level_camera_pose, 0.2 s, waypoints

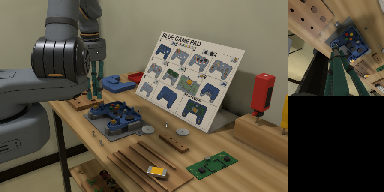R -177 392 892, 0 100 0, 83 0 55, 24. Base. Camera 486, 0 41 91, 100 0 0
R456598473500600500583500555024 B500500500

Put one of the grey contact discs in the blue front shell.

B500508480
